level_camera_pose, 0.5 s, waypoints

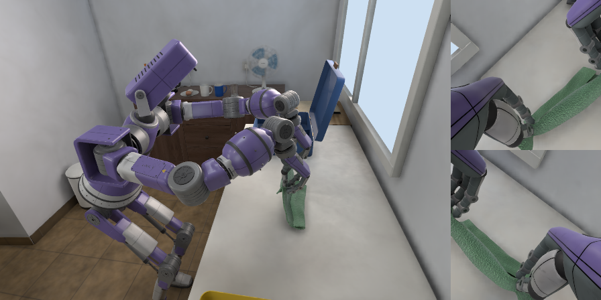R 169 538 689, -30 95 9, 94 31 -13, 0, tips 15 38 124, 22 51 126, 2 48 124, -13 47 122. L 217 537 845, -30 95 9, -85 -31 42, 0, tips 16 -45 122, 22 -57 126, 2 -53 124, -12 -49 122. Base. Camera 690, -4 49 87, 100 7 0
R542634422470595509594531487000t500500500i500500500m500500500r500500500 L554634461470595509415469542000t500500500i500500500m500500500r500500500 B500500500

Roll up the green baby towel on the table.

R541638423466593510593535489000t505536481i497476488m502491495r500501500 L553638461465593510416464541000t504471484i497523490m502510495
